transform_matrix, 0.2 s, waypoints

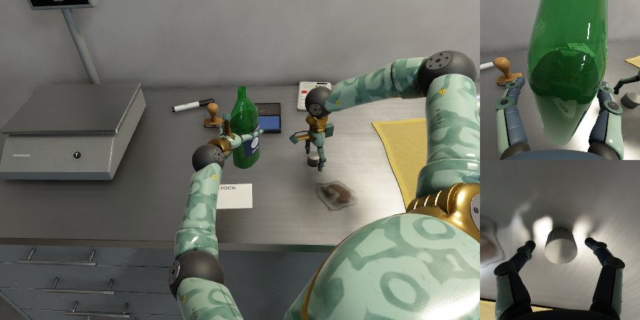R 401 -339 14, 1 0 -100, 92 -39 1, 55, tips 0 -33 97, 0 33 97. L 536 -221 109, 43 -88 -22, -90 -43 -2, 83, tips 0 49 97, 0 -45 97. Camera -4 205 638, 58 -44 -68, -65 -75 -7
right matrix: 0.390 0.921 0.006 0.401 0.921 -0.390 -0.001 -0.339 0.001 0.006 -1.000 0.014; gripper: 0.055; thumb: 0.000 -0.033 0.097; index: 0.000 0.033 0.097
left matrix: 0.077 -0.902 0.425 0.536 -0.208 -0.432 -0.878 -0.221 0.975 -0.021 -0.221 0.109; gripper: 0.083; thumb: 0.000 0.049 0.097; index: 0.000 -0.045 0.097

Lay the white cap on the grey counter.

right matrix: 0.368 0.929 0.025 0.401 0.930 -0.368 -0.008 -0.338 0.002 0.027 -1.000 0.031; gripper: 0.061; thumb: 0.000 -0.037 0.097; index: 0.000 0.036 0.097
left matrix: 0.094 -0.902 0.421 0.528 -0.196 -0.432 -0.881 -0.204 0.976 0.001 -0.217 0.112; thumb: 0.000 0.050 0.096; index: 0.000 -0.049 0.097
